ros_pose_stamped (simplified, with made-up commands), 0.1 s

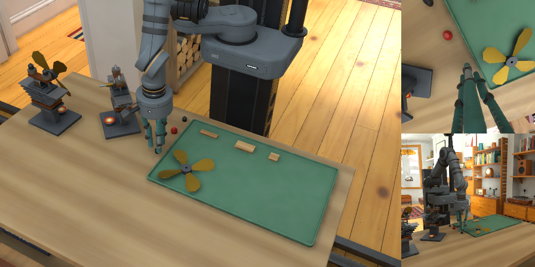R 475 -59 33, -1 0 -100, -26 96 0, 27. Base. Camera 1233 449 899, -67 -32 -67, -45 89 3
pose: {position: {x: 0.4751, y: -0.0587, z: 0.0332}, orientation: {x: 0.133, y: -0.991, z: 0.002, w: 0.005}}
gripper: {position: 0.0268}
base: {forward: 0.0000, left: 0.0000, turn_left: 0.000}

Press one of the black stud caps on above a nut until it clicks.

pose: {position: {x: 0.4751, y: -0.0587, z: 0.0273}, orientation: {x: 0.133, y: -0.991, z: 0.002, w: 0.004}}
